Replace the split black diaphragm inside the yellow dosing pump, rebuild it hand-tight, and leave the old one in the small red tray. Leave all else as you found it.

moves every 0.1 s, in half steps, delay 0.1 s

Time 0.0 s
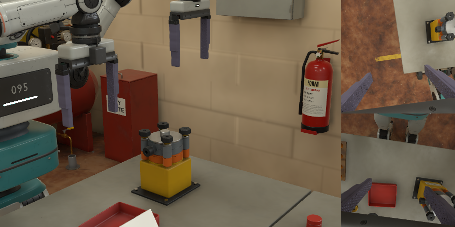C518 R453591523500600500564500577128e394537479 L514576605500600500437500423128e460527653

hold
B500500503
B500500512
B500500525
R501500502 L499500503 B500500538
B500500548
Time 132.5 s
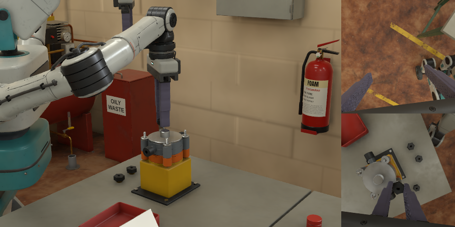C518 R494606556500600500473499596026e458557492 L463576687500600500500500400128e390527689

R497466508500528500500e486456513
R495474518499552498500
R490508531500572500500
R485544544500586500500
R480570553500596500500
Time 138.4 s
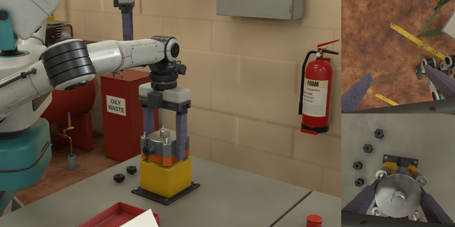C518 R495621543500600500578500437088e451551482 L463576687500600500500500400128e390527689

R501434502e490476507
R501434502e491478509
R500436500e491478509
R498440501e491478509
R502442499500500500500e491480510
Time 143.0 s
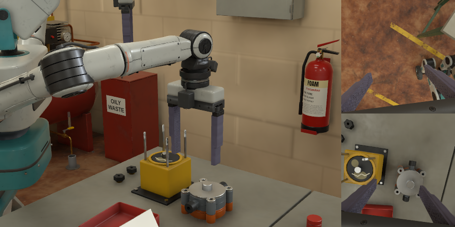C518 R511615523500600500577500437093e451554479 L463576687500600500500500400128e390527689

R441452574500500500460
R445456568500500500464
R452462559501500502500
R467486539
R483516521
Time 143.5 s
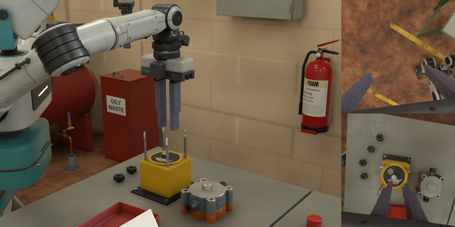C518 R497603541500600500577500437027e448544484 L463576687500600500500500400128e390527689

R493550510
R499572503
R500566500
R500544500
R500522500
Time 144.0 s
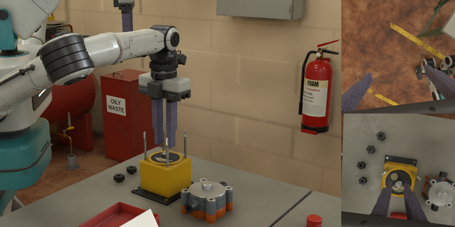C518 R495617543500600500577500437027e450548483 L463576687500600500500500400128e390527689

hold
hold
hold
R502508499
R502518499
R499524498
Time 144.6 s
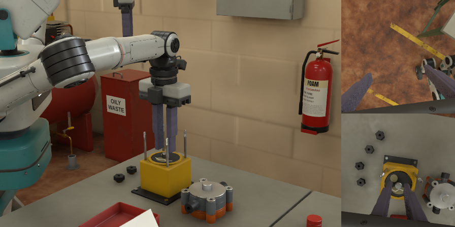C518 R495620543500600500577500437027e451550482 L463576687500600500500500400128e390527689

R499522498
R500512500
hold
hold
R500500500500500500472
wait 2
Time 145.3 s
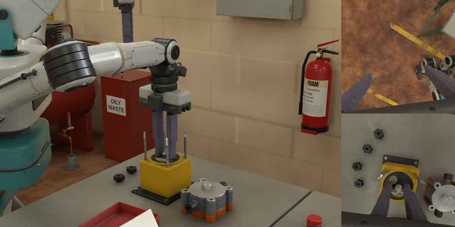C518 R495624543500600500577500437027e451552482 L463576687500600500500500400128e390527689

hold
hold
hold
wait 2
R500484500e495486504
R500466500
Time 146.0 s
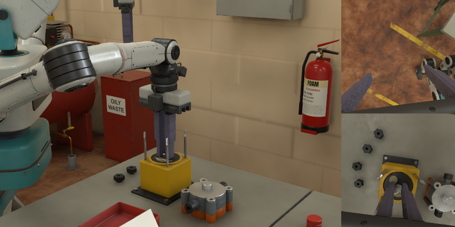C518 R495623543500600500577500437016e451552482 L463576687500600500500500400128e390527689

R500448500
R500438500
R498434501
R500434500
R498436495
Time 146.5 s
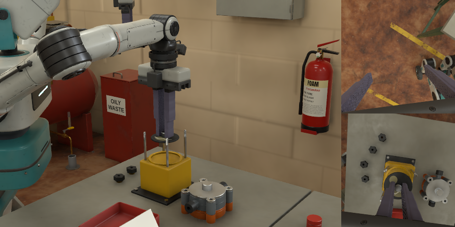C518 R495608543500600500577500437016e449546483 L463576687500600500500500400128e390527689

R493444484
R480474459
R469504435
R462526419e455514424
R458534411
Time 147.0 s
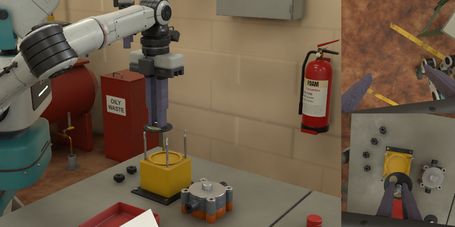C518 R490600532500600500577500437016e443544477 L463576687500600500500500400128e390527689

R457538408
R457538408
R455538408
R456540410
R460548415
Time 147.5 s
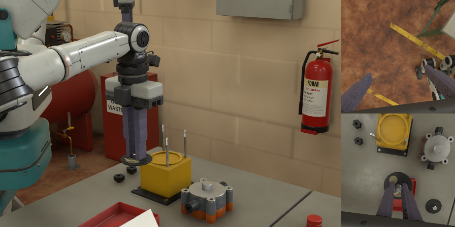C518 R478611507500600501577500437016e428553455 L463576687500600500500500400128e390527689

R463562422e438550453
R471578440
R480582461
R491568480
R497546493
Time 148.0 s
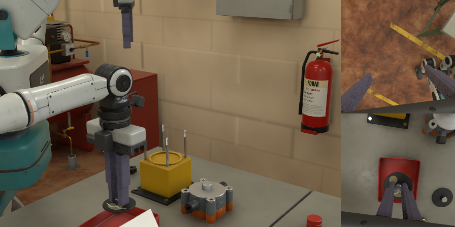C518 R470630490500600500577501437016e413568443 L463576687500600500500500400128e390527689

R499522498
hold
hold
R501512502
R501526502
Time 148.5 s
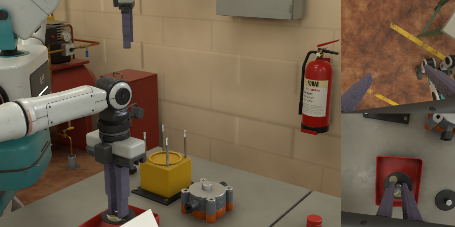C518 R470635490500600500577500437016e412570442 L463576687500600500500500400128e390527689

R500536500
R500536500
R500528500
R500518500
hold
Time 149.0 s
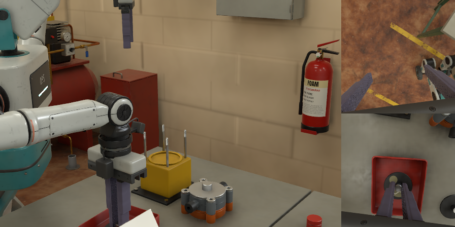C518 R470643490500600500577500437016e412572442 L463576687500600500500500400128e390527689

R500502500500500500518
hold
hold
hold
hold
hold
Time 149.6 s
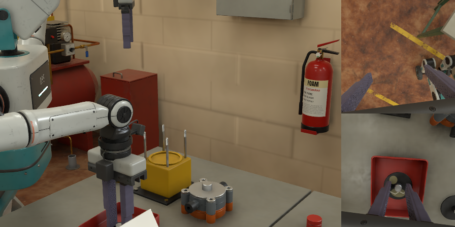C518 R470644490500600500577500437034e412573442 L463576687500600500500500400128e390527689

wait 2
R500486500
R500468500
R500454500e499484503
R503452497e499482503
R515470480e498490501
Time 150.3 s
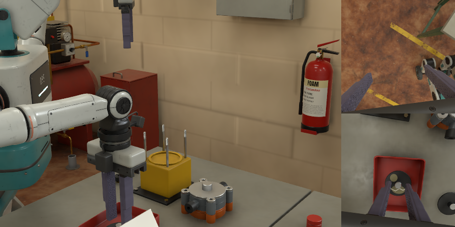C518 R470638490500600500577500437034e412571442 L463576687500600500500500400128e390527689

R529492461
R543504439
R554510424
R559512417
R559512417
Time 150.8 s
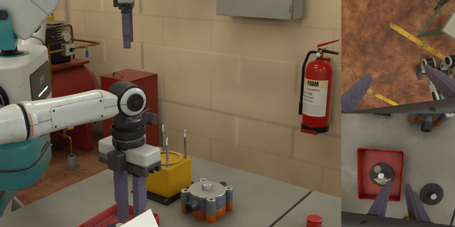C518 R479635477499600501577501437034e413570442 L463576687500600500500500400128e390527689

R557510422
R552510431
R536514453e519494509
R519516474
R509510490
